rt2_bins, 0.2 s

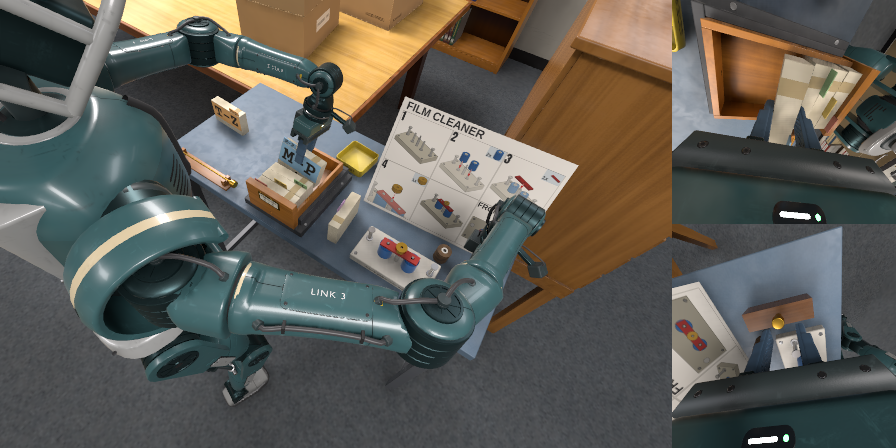R 548 -442 112, -2 -1 -100, -97 -26 3, 33. L 449 41 138, -28 4 -96, -92 -30 25, 28. Base. Camera 74 -459 771, 40 38 -83, 76 -65 7

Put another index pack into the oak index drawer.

0 128 128 128 128 128 128 179 128 125 126 128 128 128 255 128 128 128
